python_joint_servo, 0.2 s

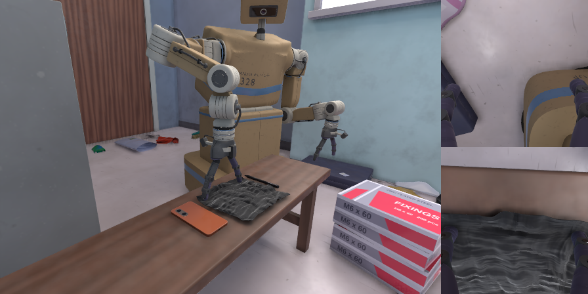R joints 116 52 -116 92 -65 0 25, 462 -399 333, 0 0 -100, -27 96 0, 126, tips 0 -76 145, 0 77 146. L joints 16 -1 1 119 -2 -114 91, 341 280 272, -6 0 -100, 0 -100 0, 126, tips 0 75 146, 0 -74 147. Torso joints 25. Camera 980 -738 646, -81 51 -29, 53 85 1
right.servo_j([2.018, 0.904, -2.031, 1.612, -1.130, -0.001, 0.435])
right.gripper.move(0.126)
right.move_thumb(0.000, -0.076, 0.145)
right.move_index(0.000, 0.077, 0.146)
left.servo_j([0.279, -0.017, 0.020, 2.073, -0.034, -1.992, 1.581])
left.gripper.move(0.126)
left.move_thumb(0.000, 0.075, 0.146)
left.move_index(0.000, -0.074, 0.147)
torso.move(0.025)

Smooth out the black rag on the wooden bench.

right.servo_j([2.020, 0.924, -2.038, 1.666, -1.129, -0.022, 0.463])
right.move_index(0.000, 0.079, 0.145)
left.servo_j([0.281, -0.017, 0.020, 2.080, -0.034, -1.999, 1.581])
torso.move(0.023)
